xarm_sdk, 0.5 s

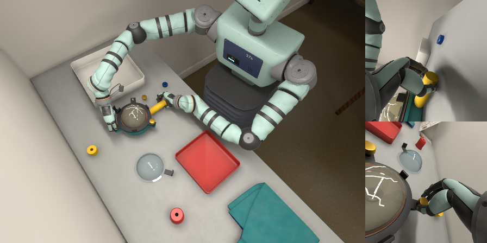R 656 -256 89, 0 1 -100, 60 80 1, 18, tips 14 24 104, 18 55 105, 3 54 106. L 406 -215 20, 36 -38 -85, 16 92 -35, 25, tips 13 -19 104, 18 -57 105, 4 -57 105. Base. Camera 810 274 979, -36 -32 -88, -67 74 1
right.set_servo_cartesian([656.2, -255.7, 89.4, 179.5, -0.1, 142.8])
right.set_gripper_position(192)
right.move_thumb(13.9, 23.9, 104.4)
right.move_index(18.3, 55.0, 105.0)
right.move_middle(2.5, 54.4, 105.6)
left.set_servo_cartesian([405.9, -214.8, 20.4, -157.8, 23.4, 179.1])
left.set_gripper_position(268)
left.move_thumb(12.8, -19.0, 104.2)
left.move_index(18.3, -56.6, 105.3)
left.move_middle(3.7, -57.4, 105.4)
base.move(0.0, 0.0, 0.0)

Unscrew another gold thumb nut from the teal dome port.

right.set_servo_cartesian([655.7, -255.4, 89.3, 180.1, -0.1, 98.5])
right.set_gripper_position(270)
right.move_thumb(13.8, 19.8, 104.7)
right.move_index(18.4, 59.8, 105.4)
right.move_middle(2.5, 58.9, 105.9)
left.set_servo_cartesian([405.2, -214.6, 20.9, -157.9, 23.5, 178.7])
left.set_gripper_position(111)
left.move_thumb(20.2, -71.0, 67.2)
left.move_index(16.2, -19.5, 82.4)
left.move_middle(4.0, -37.2, 96.4)
base.move(0.1, 0.0, 0.0)
